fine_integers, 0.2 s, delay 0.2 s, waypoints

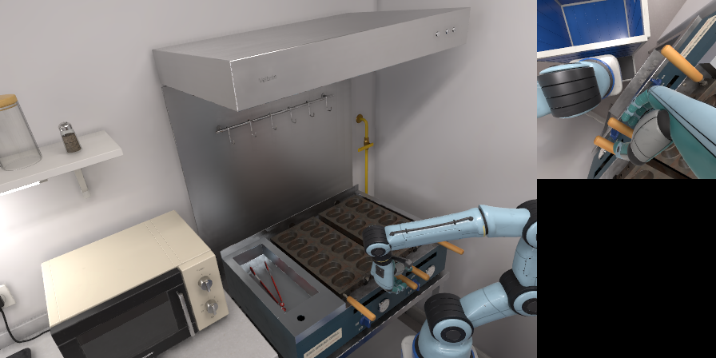R 336 128 935, 62 -61 -49, -32 38 -87, 42, tips 18 26 148, 25 86 149, 5 86 149, -15 86 145, -33 89 130. Camera -684 300 1862, 86 23 -45, 19 -97 -12
33577,12835,93483,-8812,22395,-12748,4239,1778,2574,14775,2488,8587,14924,489,8598,14888,-1492,8614,14485,-3251,8875,12966

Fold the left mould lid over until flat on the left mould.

33092,12740,89697,-9088,22305,-13165,4325,1799,2534,14785,2485,8619,14893,493,8548,14880,-1491,8666,14483,-3295,8845,12964
